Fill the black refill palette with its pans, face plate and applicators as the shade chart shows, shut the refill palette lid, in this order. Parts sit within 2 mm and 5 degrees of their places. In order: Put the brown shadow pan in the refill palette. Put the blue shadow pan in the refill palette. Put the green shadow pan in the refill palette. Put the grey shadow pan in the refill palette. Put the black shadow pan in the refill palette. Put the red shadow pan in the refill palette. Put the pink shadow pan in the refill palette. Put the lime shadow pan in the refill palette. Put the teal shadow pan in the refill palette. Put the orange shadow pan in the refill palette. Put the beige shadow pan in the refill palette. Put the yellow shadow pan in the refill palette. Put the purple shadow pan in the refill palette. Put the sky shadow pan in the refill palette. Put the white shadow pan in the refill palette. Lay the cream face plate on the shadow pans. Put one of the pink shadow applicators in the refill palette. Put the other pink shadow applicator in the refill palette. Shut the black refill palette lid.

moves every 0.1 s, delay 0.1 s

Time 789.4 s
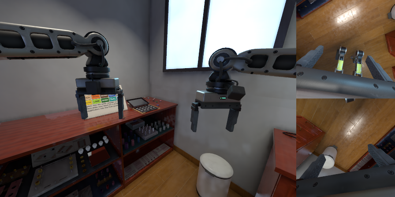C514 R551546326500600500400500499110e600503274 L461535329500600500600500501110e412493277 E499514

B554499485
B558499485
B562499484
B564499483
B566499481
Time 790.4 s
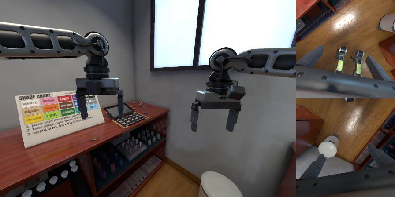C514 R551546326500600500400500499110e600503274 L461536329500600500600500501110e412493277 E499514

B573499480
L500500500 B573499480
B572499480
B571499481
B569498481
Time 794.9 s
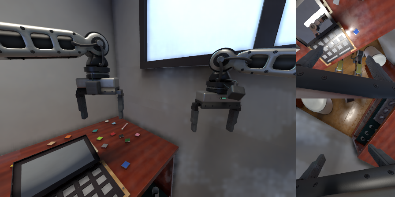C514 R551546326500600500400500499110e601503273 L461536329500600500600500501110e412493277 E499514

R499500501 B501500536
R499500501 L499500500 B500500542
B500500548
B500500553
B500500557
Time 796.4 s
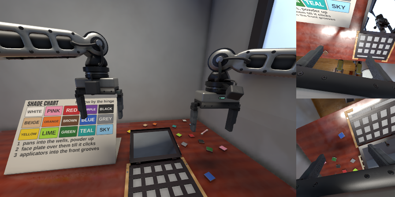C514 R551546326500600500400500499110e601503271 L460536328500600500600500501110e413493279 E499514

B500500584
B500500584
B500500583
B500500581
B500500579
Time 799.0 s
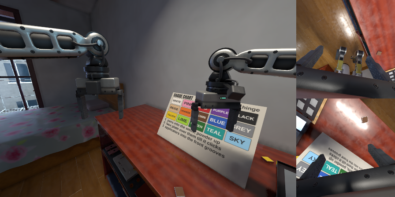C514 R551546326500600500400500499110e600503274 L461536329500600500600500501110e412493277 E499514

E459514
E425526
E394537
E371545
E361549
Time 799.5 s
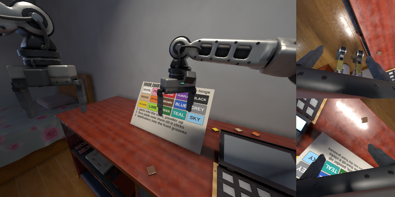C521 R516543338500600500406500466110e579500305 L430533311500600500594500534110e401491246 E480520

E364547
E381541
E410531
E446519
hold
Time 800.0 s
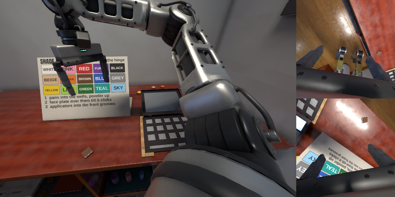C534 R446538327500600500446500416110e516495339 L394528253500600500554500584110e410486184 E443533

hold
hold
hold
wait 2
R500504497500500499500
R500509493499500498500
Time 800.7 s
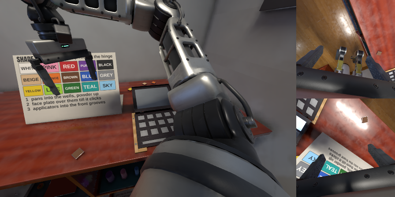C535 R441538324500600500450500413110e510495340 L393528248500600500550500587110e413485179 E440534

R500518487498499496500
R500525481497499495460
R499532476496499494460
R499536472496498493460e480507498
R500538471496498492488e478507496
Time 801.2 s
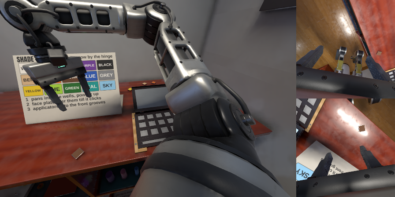C535 R441551315509599495452500412062e505498341 L393528248500600500550500587110e413485179 E440534

R500538471496499492500e476509496
R500538471495499492500e474512496
R500537472495498492500e474514495
R499534476496498493500e476514494
R499529480497499495500
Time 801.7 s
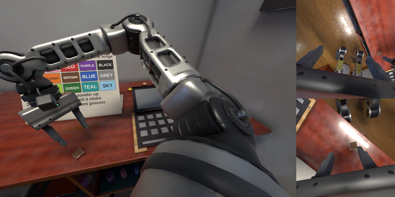C535 R441572299525596488455500411059e491503338 L393528248500600500550500587110e413485179 E440534

R500520487498500497500
R500512493
R500506497
hold
R500500501
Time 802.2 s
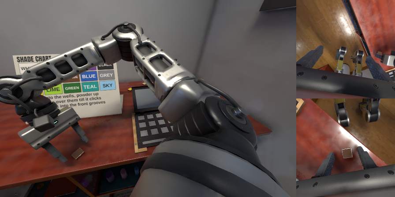C535 R441580294529595486455500411059e485508336 L393528248500600500550500587110e413485179 E440534

hold
hold
hold
R499504500500501500482
R499508499500502500500
R499511499500503499500
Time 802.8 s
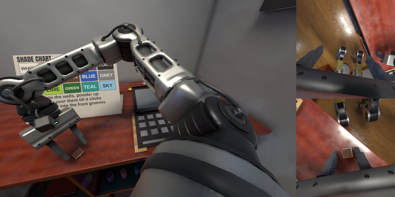C535 R440581294529595485454500411041e485508337 L393528248500600500550500587110e413485179 E440534

R499512499500504500500
R499510500
R500507500
hold
hold
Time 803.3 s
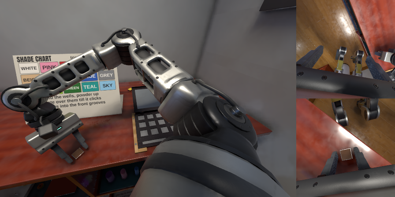C535 R440586294528595484451500413041e484511337 L393528248500600500550500587110e413485179 E440534

R500500500500500500460
R500500500500500500460
R500500500500500500470
hold
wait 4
R500494500
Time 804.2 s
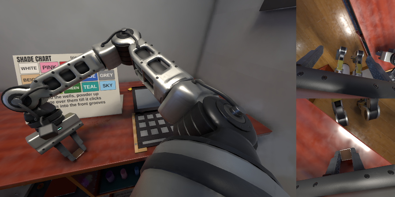C535 R440586294528595484451500413027e483511337 L393528248500600500550500587110e413485179 E440534

R502488501
R511483505500503500500
R523482511500508500500e529488512
R534487516500512500500e541490517
R541493520500514499500e550497520
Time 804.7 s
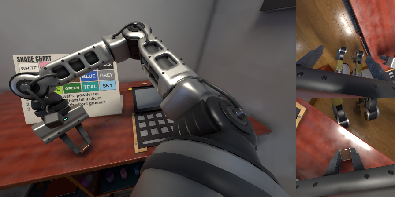C535 R447579297526595482444500417027e491508340 L393528248500600500550500587110e413485179 E440534

R545497522500515499500e557504520
R546499521500515499500
R546500521500515499500e562523515
R545500522500515499500e565532511
R545500522500515499500e566538504
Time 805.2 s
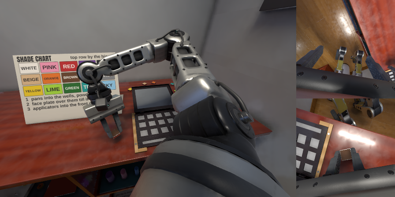C535 R472578309520595475423500437027e522512350 L393528248500600500550500587110e413485179 E440534

R546500522500515499500
R546501522500516499500
R546500522501516499500
R545500522501515499500
R545502521500515499500e545540467
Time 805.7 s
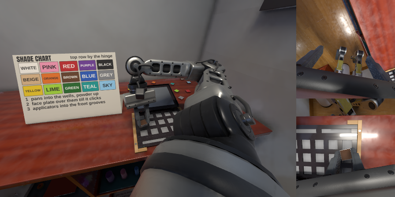C535 R496577320512595470407499462027e558535345 L393528248500600500550500587110e413485179 E440534

R541505520500514499500e539527466
R535507517501511499500e532513469
R523509511501506499500e521503479
R511509506
R503506503
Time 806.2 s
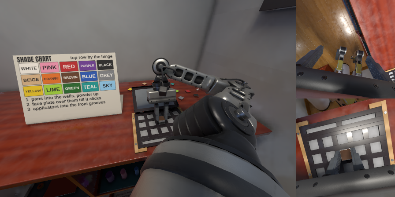C535 R514581328506595468402500481027e577549329 L393528248500600500549500587110e413485179 E440534

R501502501500500499500
hold
hold
R500503500
R499506500500501500500e502495499
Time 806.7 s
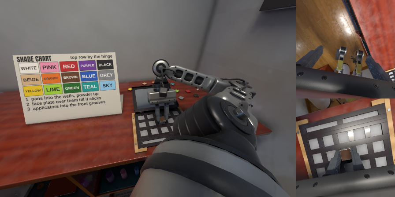C535 R514582329507595468402501481027e578549328 L393528248500600500550500587110e413485179 E440534

R499507499e502493499
R500505500e502493499
R500504500e502495499
Re502497499
R500501500
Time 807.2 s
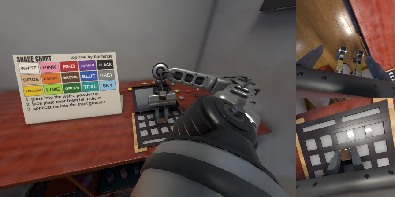C535 R514585328507595468402501481027e579546328 L393528248500600500550500587110e413485179 E440534

hold
hold
R500501500500500500510
R500501500500500500506
hold
hold
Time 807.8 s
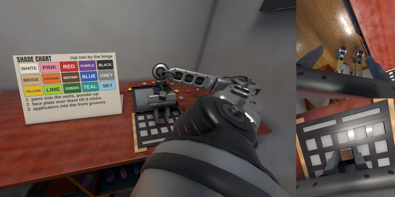C535 R514585328506595468402500481033e579546328 L393528248500600500550500587110e413485179 E440534

R500497500
R501491500e500493501
R510486501499499500500e505490495
R525485502498496499500e514489485
R539487503496494499527e523487473
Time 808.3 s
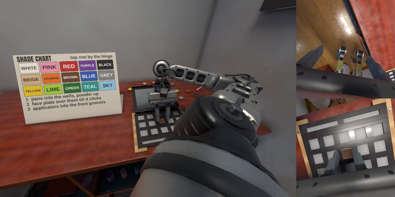C535 R516582329507594468402500481033e580543327 L393528248500600500550500587110e413485179 E440534

R549493504495493499500e525482465
R554497505495492499500e524476462
R556499505495491498500e518469463
R554500505495492498500e512466468
R550501505496492498500e506463473
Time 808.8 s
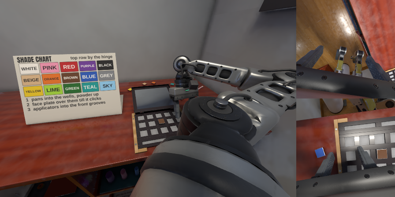C535 R542578331513591461405500468060e592532308 L393528248500600500549500587110e413485179 E440534

R540503504497494498500e501467482
R525504503498496498500e499480491
R513503502e499491496
R505502500e500497498
hold
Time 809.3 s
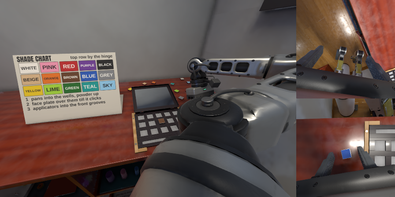C535 R560579333519589458409500459060e593518300 L393528248500600500550500587110e413485179 E440534

hold
hold
R500504500500500500482
R500509500500499500500
R500512500
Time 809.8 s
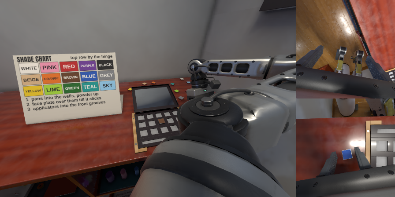C535 R560581332519589458409500459042e593519300 L393528248500600500550500587110e413485179 E440534

R499512500
R499510500
R500507500
hold
R500501500
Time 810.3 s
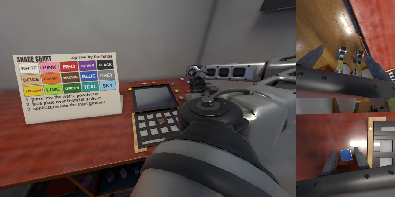C535 R560586332519589458409500458042e593519301 L393528248500600500550500587110e413485179 E440534

R500500500500500500460
R500500500500500500460
R500500500500500500466
hold
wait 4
R500495500
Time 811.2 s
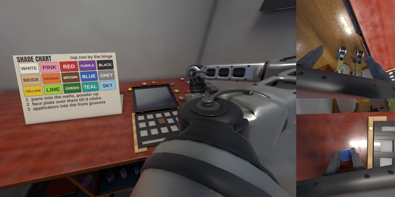C535 R560586332519589458409500458027e593519301 L393528248500600500550500587110e413485179 E440534

R498489500
R489484499500502500500
R478482498500504500500e495490508
R466486498500507500500e490488518
R456493497499509500500
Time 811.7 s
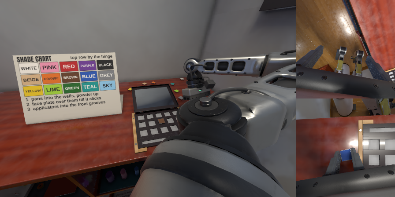C535 R554579332518589458407500462027e592517302 L393528248500600500550500587110e413485179 E440534

R451498497499510500500
R452501497500510500500
R457504497500509500500
R465507497500507501500
R479509498500504501500
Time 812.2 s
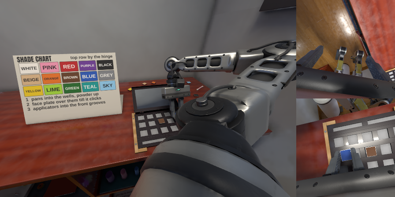C535 R529579330511588455402501479027e585518318 L393528248500600500550500587110e413485179 E440534

R491509499
R497508500
R499506501
R500503501
hold
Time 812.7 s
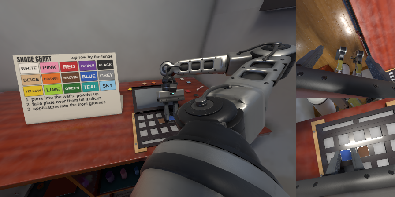C535 R525583330509588454402500481027e582519322 L393528248500600500550500587110e413485179 E440534

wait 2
R500501500500501500500
R499502500
R500504500
R500504500
R500503500
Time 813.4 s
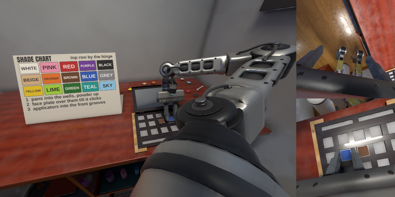C535 R525584330509589454402500482027e582519322 L393528248500600500550500587110e413485179 E440534

R500503500
hold
hold
R500501500500500500510
R500501500500500500506
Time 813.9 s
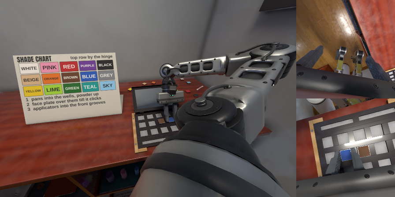C535 R525585330509589454402500482027e582519323 L393528248500600500550500587110e413485179 E440534

hold
hold
R500499500
R501494500
R503489502
R513486509500504500500
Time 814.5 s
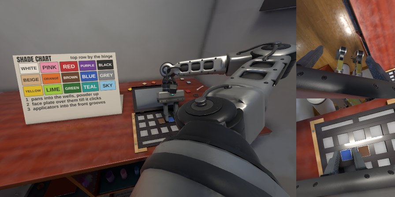C535 R525583330509589454402500482033e582519322 L393528248500600500550500587110e413485179 E440534

R525486518500509500527
R535490525500513500500
R539495529500515500500e510498482
R541498530500516500500
R542500530500516500500
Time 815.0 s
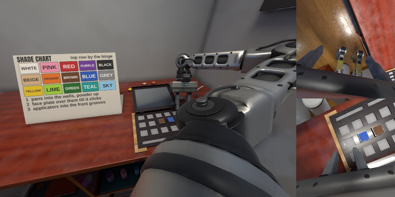C535 R541578342498589454400500503053e587516314 L393528248500600500550500587110e413485179 E440534

R543501530500516499500
R542501530501516499500
R542501531501516499500
R541501530500516499500
R538501528500514499500
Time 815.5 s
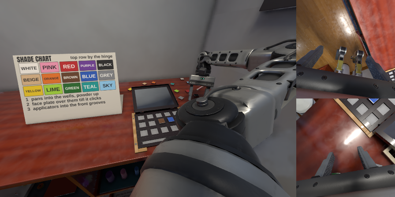C535 R565578359484589456406500534060e588517312 L393528248500600500550500587110e413485179 E440534

R533502525500512499500
R523504518500508499500
R513505510500504499500
R506504504
R502502502501500500500
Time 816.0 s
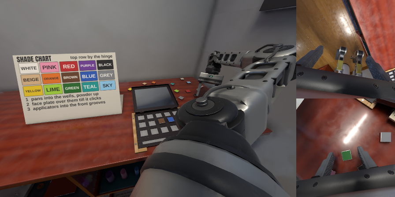C535 R578579368478588459413500549060e584520319 L393528248500600500550500587110e413485179 E440534

hold
hold
R500504500500500500482
R500508500
R500511500
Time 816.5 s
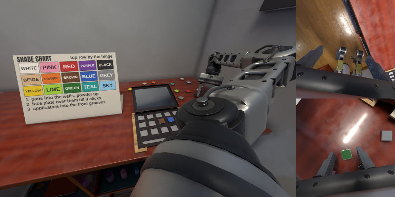C535 R578581369477589460413500549042e584520320 L393528248500600500550500587110e413485179 E440534

R500512500500499500500
R500510500
R501507500
hold
hold
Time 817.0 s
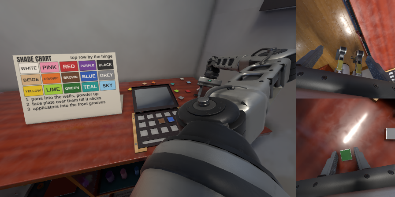C535 R578586369478589459412500548042e584522321 L393528248500600500550500587110e413485179 E440534

R500500500500500499460
R500500500500500499460
R500500500500500500469
hold
hold
hold
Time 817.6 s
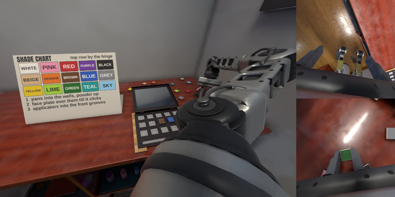C535 R578586369478589460412500548027e584522321 L393528248500600500550500587110e413485179 E440534

R500494500
R498488498
R491484492500497500500
R481483484500494500500e508492484
R471487476500491500500
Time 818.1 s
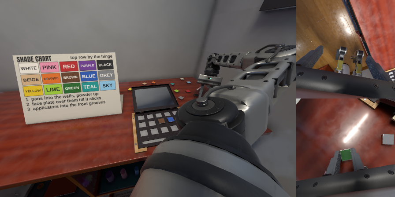C535 R575580366480589459411500545027e585520319 L393528248500600500550500587110e413485179 E440534

R465493471499489501500
R462497469499488501500
R461499468500488500500
R461500468500488500500
R461500469499488501500
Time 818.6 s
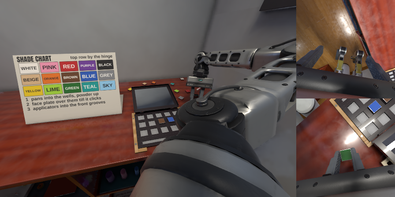C535 R556578350490589456403501525027e589515309 L393528248500600500550500587110e413485179 E440534

R461500468499488501500
R461500468499488501500
R461500468499487501500e497506510
R461501469499487500500
R462501469500488500500
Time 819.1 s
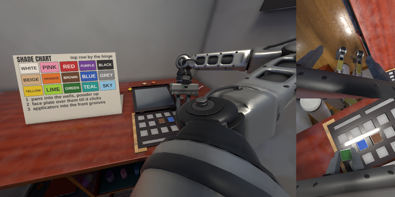C535 R535578333500589454400501501027e588515310 L393528248500600500550500587110e413485179 E440534

R462501469500489501500
R466503472499489501500
R472506477499491501500
R482509486
R491510493500499500500
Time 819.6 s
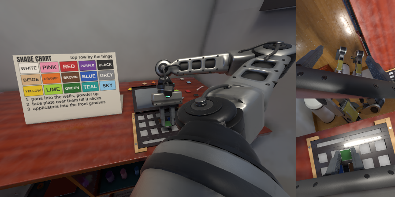C535 R517580318509589455402500482027e582519323 L393528248500600500550500587110e413485179 E440534

R497508498
R499506500
hold
hold
hold
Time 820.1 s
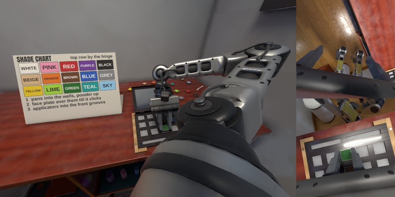C535 R516583317509589455402501482027e580520326 L393528248500600500550500587110e413485179 E440534

R500501501
R500502501500499500500
R501503500
R501504500
R500504500
hold
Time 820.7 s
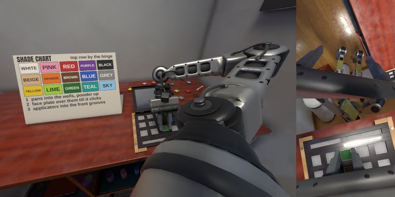C535 R516584317510589455402501481027e579520326 L393528248500600500550500587110e413485179 E440534

R500501500
hold
hold
R500500500500500500510
R500500500500500500506
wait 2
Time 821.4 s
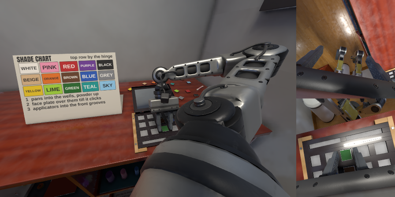C535 R516585317509589455402501481037e579520326 L393528248500600500550500587110e413485179 E440534

R500497500
R500491500
R502483503500503500500
R504475508501507501500
R510475518502510501527
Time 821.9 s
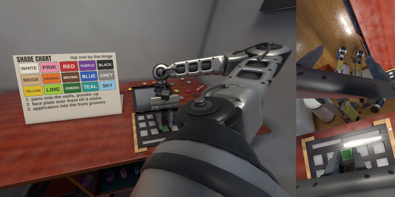C535 R516581318509589455402501482033e580519325 L393528248500600500550500587110e413485179 E440534

R517481530502514500500
R521488539502517500500
R524495544502519500500e507498487
R525499546503519499500e504500493
R525501547503519499500
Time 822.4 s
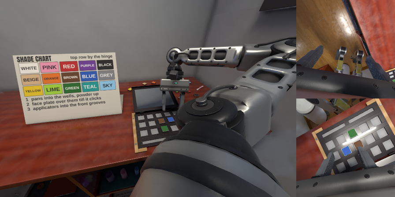C535 R526572335495591458401500510060e586516315 L393528248500600500550500587110e413485179 E440534

R525501547504519499500
R526501547504519498500
R526501547503519498500
R525503548503520498500
R523508544503519498500
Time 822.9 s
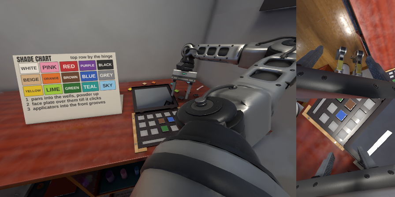C535 R540572361483593467411500545060e585516317 L393528248500600500550500587110e413485179 E440534

R520514537503516498500
R513517525502512498500
R505517512502507498500
R501513503501503499500
hold
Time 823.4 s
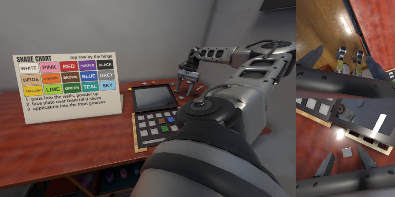C535 R549578377478594475426500567060e582518322 L393528248500600500550500587110e413485179 E440534

hold
hold
R500504500500500500482
R500508500
R499512500
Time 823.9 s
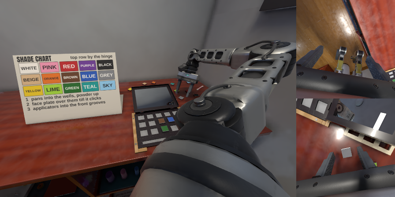C535 R549580377478595476427500568043e582518322 L393528248500600500550500587110e413485179 E440534

R500513500
R500510500
R500506501
R500503500501500500500
hold
